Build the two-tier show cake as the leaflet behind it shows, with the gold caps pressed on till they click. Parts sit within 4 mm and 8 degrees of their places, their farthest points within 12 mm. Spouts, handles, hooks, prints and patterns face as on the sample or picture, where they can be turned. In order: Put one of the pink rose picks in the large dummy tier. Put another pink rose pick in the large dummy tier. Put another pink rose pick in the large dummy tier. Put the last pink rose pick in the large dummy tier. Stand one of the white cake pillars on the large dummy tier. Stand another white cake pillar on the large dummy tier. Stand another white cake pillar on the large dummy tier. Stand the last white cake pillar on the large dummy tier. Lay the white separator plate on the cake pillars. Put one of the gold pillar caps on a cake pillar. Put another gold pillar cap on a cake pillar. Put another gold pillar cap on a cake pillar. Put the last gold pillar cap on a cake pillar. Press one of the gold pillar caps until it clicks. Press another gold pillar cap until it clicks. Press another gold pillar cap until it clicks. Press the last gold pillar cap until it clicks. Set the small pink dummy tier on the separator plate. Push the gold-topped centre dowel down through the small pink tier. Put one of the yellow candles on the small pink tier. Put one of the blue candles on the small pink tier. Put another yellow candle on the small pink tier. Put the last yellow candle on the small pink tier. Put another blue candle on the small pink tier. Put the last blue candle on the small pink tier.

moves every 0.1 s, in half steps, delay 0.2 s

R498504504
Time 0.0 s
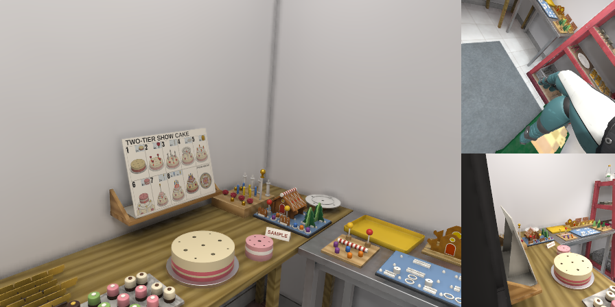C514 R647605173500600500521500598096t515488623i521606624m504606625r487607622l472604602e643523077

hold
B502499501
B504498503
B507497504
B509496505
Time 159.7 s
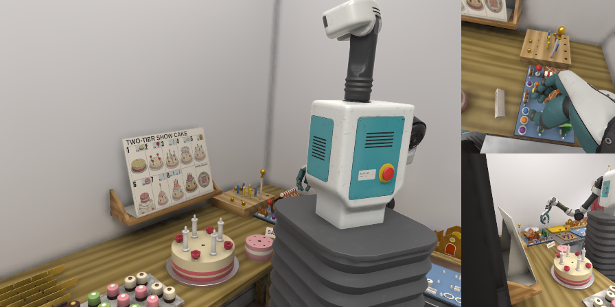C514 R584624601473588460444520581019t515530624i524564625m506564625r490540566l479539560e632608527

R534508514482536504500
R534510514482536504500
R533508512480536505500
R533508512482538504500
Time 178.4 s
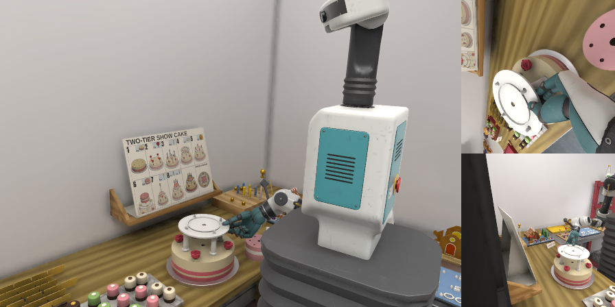C514 R502634523409511460488585551000t524542623i524557626m506548623r490542556l478542551e613617477

R500502493t496492500i500509500m500513501r500499502l500499501
Rt492491501i500509500m500513502r500497503l500499504
Rt490491501i500503500r500498506l500499503
R500500493t494496501i500499500r500499504l501499505
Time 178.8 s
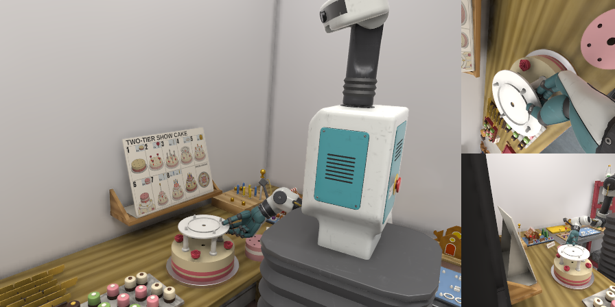C514 R502635523409512460490586550009t523535623i524563626m506556624r490542557l478541552e613617477

Rt497500501m500502501r500500503l501499504
Rt499501500r500500502l501499504
Rm500501500r500500502
Rr500500502
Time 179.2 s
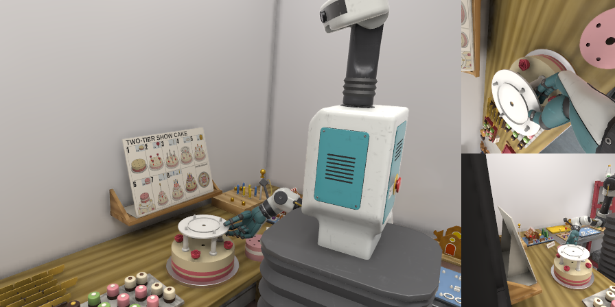C514 R502635523409512460489586550019t515529625i524564626m506563625r490540562l479539557e613617477

Rr500500502l500500501
R509500495t500491500i500509500m500509500r500500502
R524500493
R545500493502498499500
R564498493504498495500
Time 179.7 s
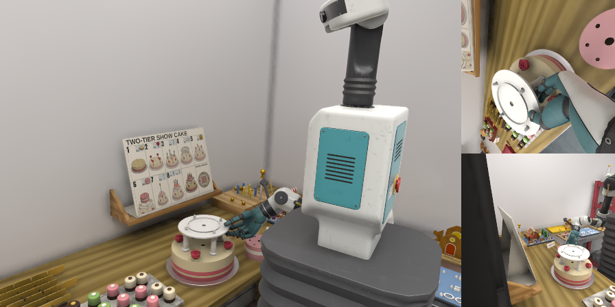C514 R504634523409512460489586550030t515524624i524570626m506570625r490540565l479539559e616616478

R569490514510498489500
R562476547517496482500
R542464580523496476500
R523456599525494473500
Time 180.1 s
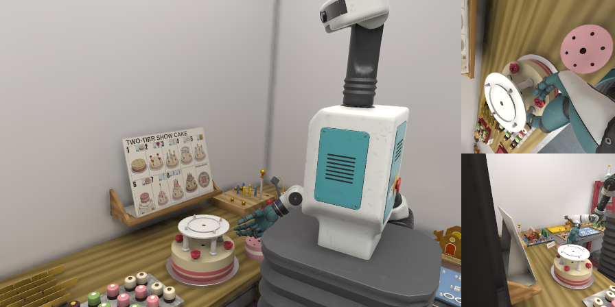C514 R516633527411520460494584555036t515521624i524573626m506572625r490540566l479539560e632606490

R510452604524496471500
R502448607526496470500
R499448606526496470500
R499448606527496472500
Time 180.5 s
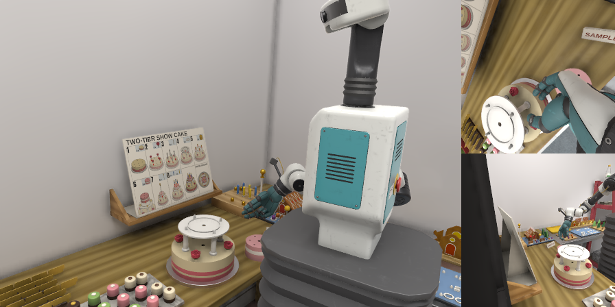C514 R520625547418542462507574567036t515521624i524573626m506572625r490540566l479539560e635586518

R501450605525496473500
R503448604525496473500
R505448603524494471500
R508446601526496470500
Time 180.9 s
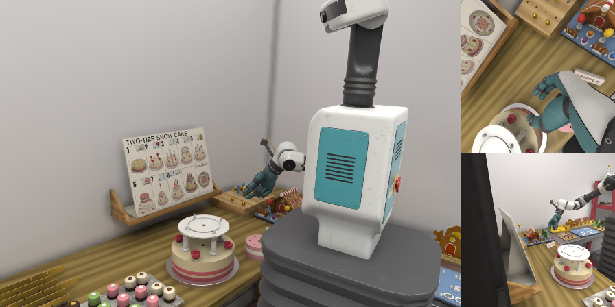C514 R520617566426560468516561578036t515521624i524573626m506572625r490540566l479539560e629580528

R510446600526496470500
R513448598526496470500
R518448597526496470500
R524448596526496470500
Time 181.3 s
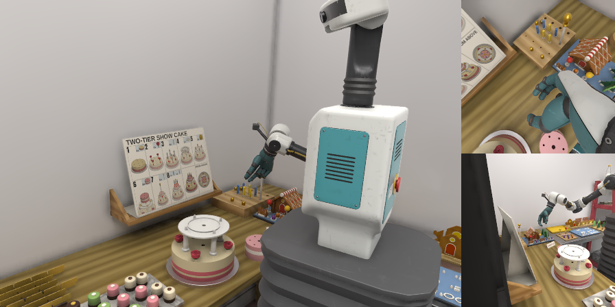C514 R523606589442579479524541588036t515521624i524573626m506572625r490540566l479539560e608588532

R530448594527496472500
R535448591527496472500
R543448589527496472500
R548448586526496470500
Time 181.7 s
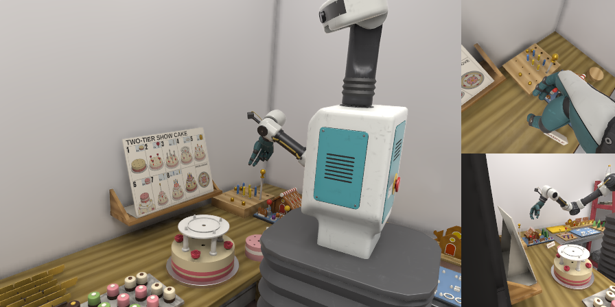C514 R527597606456589490527524593036t515521624i524573626m506572625r490540566l479539560e596588535

R553452582526496470500
R555454579526496470500
R551460567524496474500
R541468552519496481500
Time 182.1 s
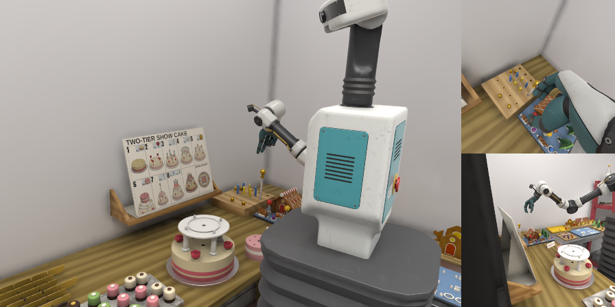C514 R538586626476597505527501596036t515521624i524573626m506572625r490540566l479539560e585581540

R526482531513498487500
R515492512
hold
hold
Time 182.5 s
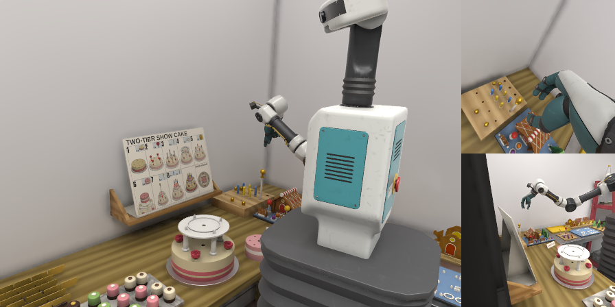C514 R544582635485598513525491596036t515521624i524573626m506572625r490540566l479539560e583578541

hold
B501497502
B503489508
B506478516
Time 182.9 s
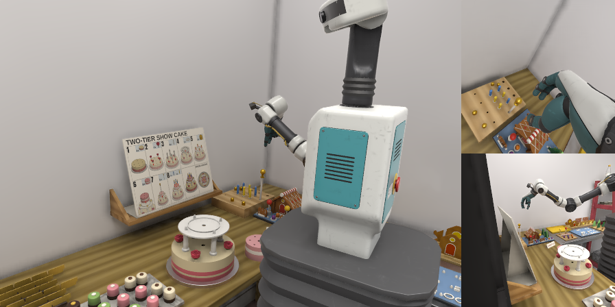C514 R544582635485598514525490596036t515521624i524573626m506572625r490540566l479539560e583578541

B509467524
B512458530
B513452535
B514450537
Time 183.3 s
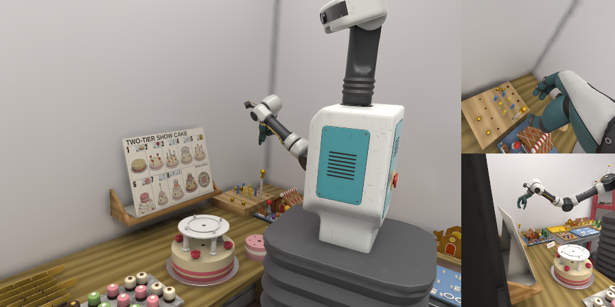C514 R535582645484598513519490598036t515521624i524573626m506572625r490540566l479539560e579578554

B514452536
B513457532
B510465526
B506475519
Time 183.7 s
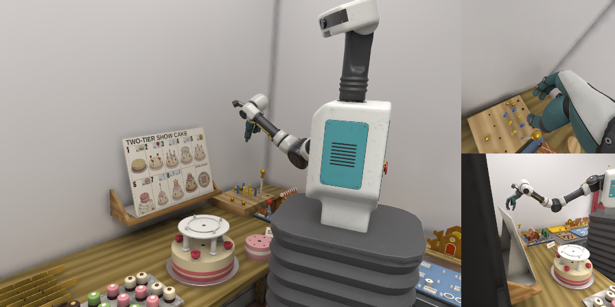C514 R519583661483598511509490599036t515521624i524573626m506572625r490540566l479539560e572578575

B503487511
hold
hold
R502500496
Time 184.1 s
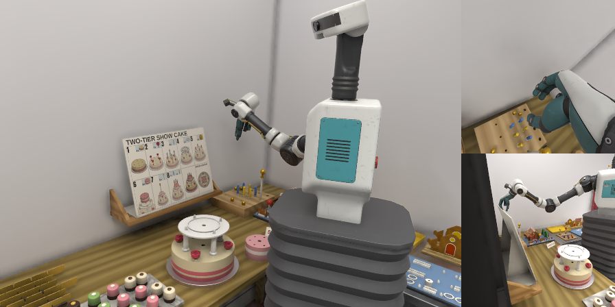C514 R512582666483598511505490599036t515521624i524573626m506572625r490540566l479539560e570578582

hold
hold
hold
hold
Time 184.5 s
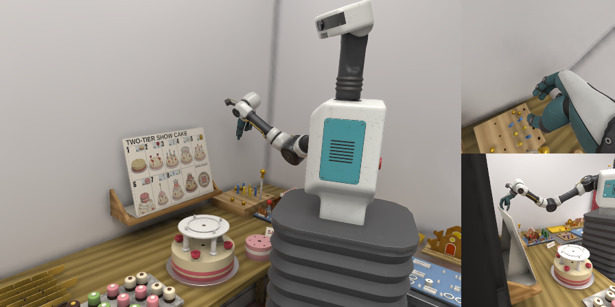C514 R513582665483598511505490599036t515521624i524573626m506572625r490540566l479539560e570578582

hold
hold
hold
hold
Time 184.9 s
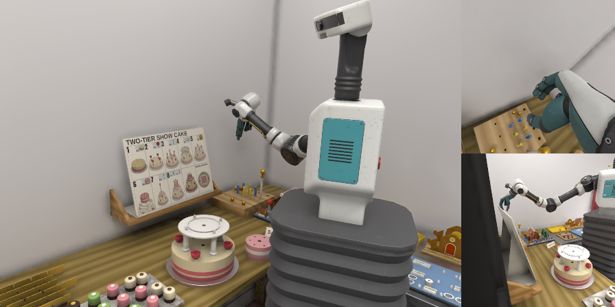C514 R513582665483598511505490599036t515521624i524573626m506572625r490540566l479539560e570578582

R504500495
R504506495e481498500
R503516493e481510500
R504530495e481524500
R504542495e481536500
R504552495e484544501
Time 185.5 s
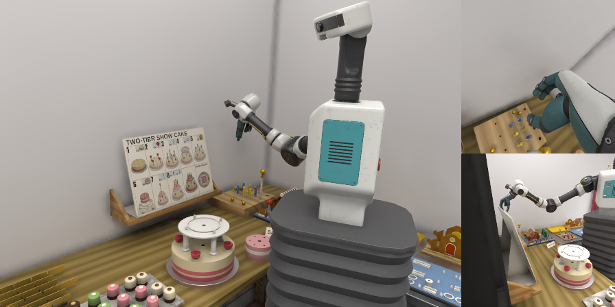C514 R513584665483598511505490599036t515521624i524573626m506572625r490540566l479539560e570579582

R504560495e486548499
R504556495e486546499
R504546495e482542502
R504540495e482540504
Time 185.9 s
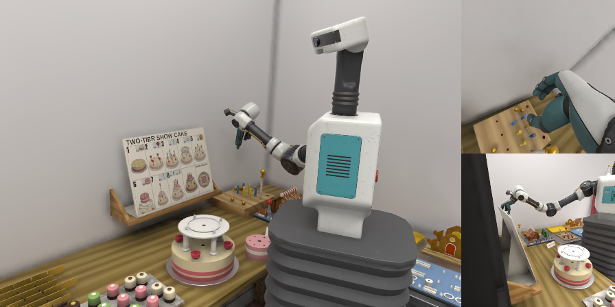C514 R512595665483598511505490599036t515521624i524573626m506572625r490540566l479539560e570588582

R504544495500500500500e483542503
R504548495e485544502
R504546495e483544503
R504546495e484546505
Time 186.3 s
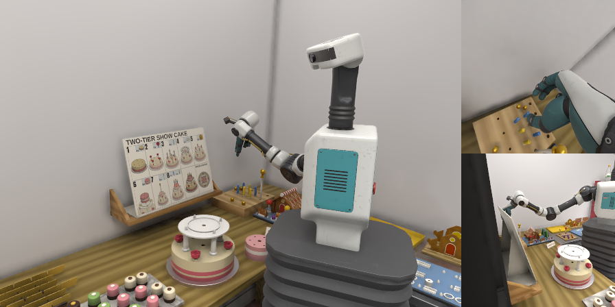C514 R512605665483598511505490599036t515521624i524573626m506572625r490540566l479539560e571599583

R504548495e484548505
R504552495e486550504
R504550495e487548506
R505548497e487548506
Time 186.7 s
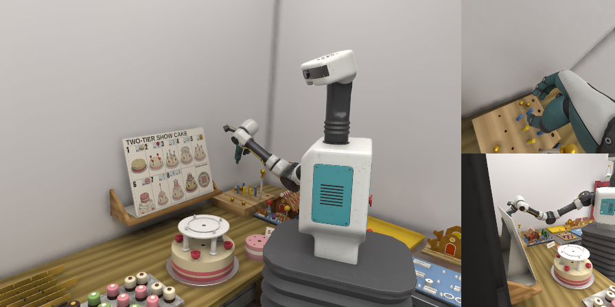C514 R512613665483598511505490599036t515521624i524573626m506572625r490540566l479539560e571607584

R505548497e489548505
R504548495e489548505
R504548495e490548506
R504542495e490546506
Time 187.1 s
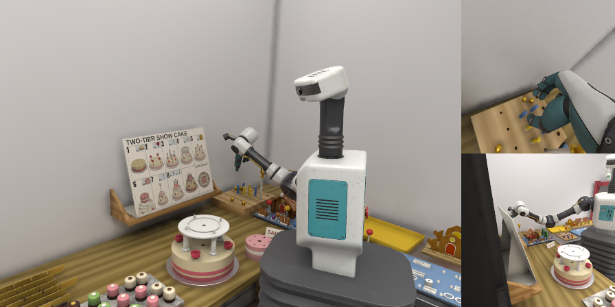C514 R512624665483598510505490599036t515521624i524573626m506572625r490540566l479539560e573619585

R506540494e490544506
R506532494e489540509
R507520496e486532508
hold
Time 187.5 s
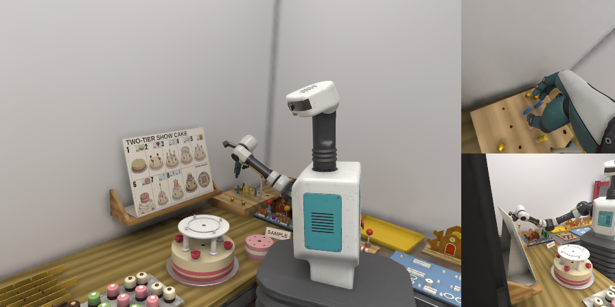C514 R512631665483598511505490599036t515521624i524573626m506572625r490540566l479539560e574625587

hold
hold
hold
hold
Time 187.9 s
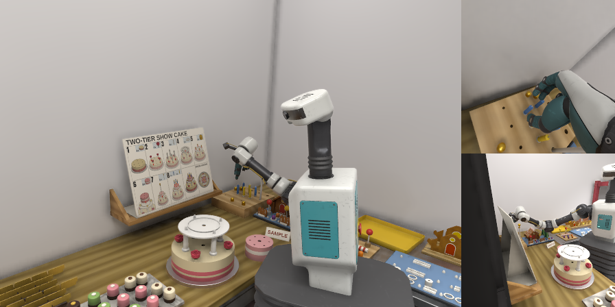C514 R513632665483598511505490599036t515521624i524573626m506572625r490540566l479539560e575628588

hold
R512510516t500499500m500501500
R521518534
R528526553
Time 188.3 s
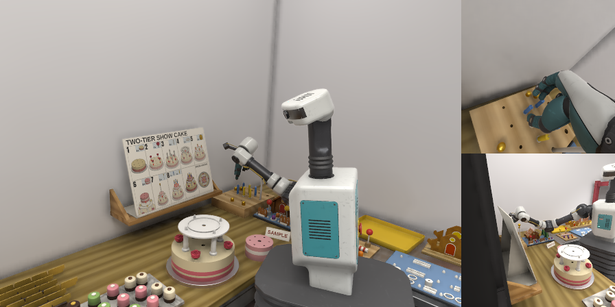C514 R513633665483598511505490599036t515521624i524573626m506572625r490540566l479539560e575629588

R528528558
R519530561501502502500
R505532558
R486544546
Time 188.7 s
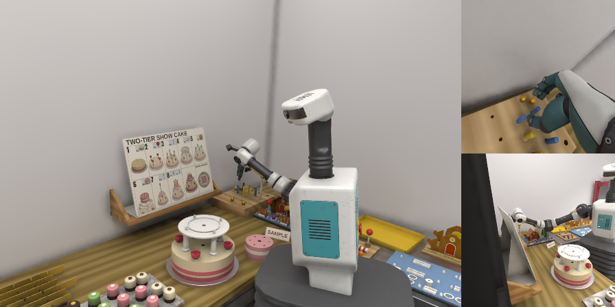C514 R517637676483598510505491599037t515521624i524573626m506573625r490540566l479539560e574627589

R476554529
R479558511
R488554500
R500534496
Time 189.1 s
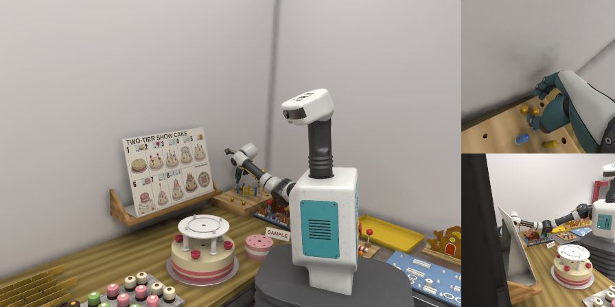C514 R513646686482598510505491599037t515520624i524573626m506573625r490540566l479539560e564625588

R505516492
R506500491503500501500
hold
R507498493
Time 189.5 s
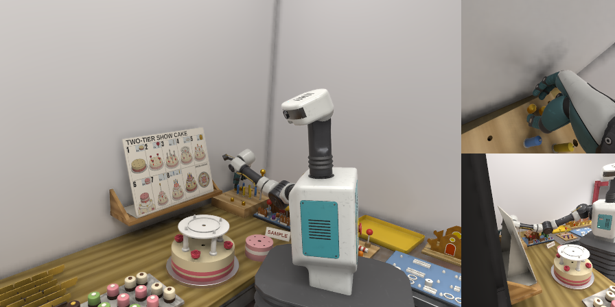C514 R512652686483598511505490599037t515520624i524573626m506573625r490540566l479539560e561627586

hold
hold
hold
R509498495
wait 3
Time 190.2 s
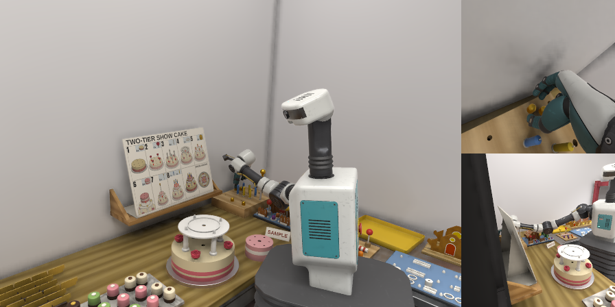C514 R512652686483598511505490599037t515520624i524573626m506573625r490540566l479539560e562627586

R507512493t500505500i500494500m500495500
R507526493
R507532493t500505500i500494500m500495500
R506522494t500504500i500494500m500495500
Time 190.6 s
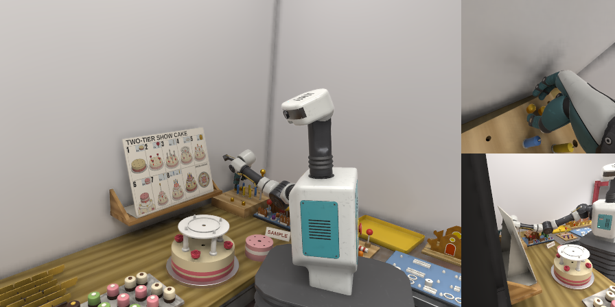C514 R512653686483598511505490599033t515522624i524570626m506571625r490540566l479539560e562627586

R507510493t500504500i500494500m500495500
Rt500504500i500494500m500495500
R506502491t500504500i500494500m500495500
Rt500504500i500494500m500495500
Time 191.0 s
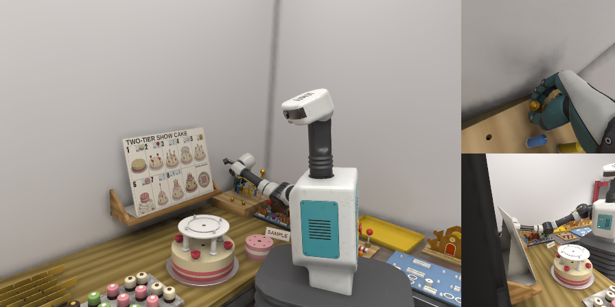C514 R512657686482598511505490599021t515527624i524562626m506565625r490540566l479539560e562629586

Rt500505500i500494500m500495500
Rt500505500i500493500m500495500
Rt500501500i500498499m500495500
Rt500503499i499496498m500499499
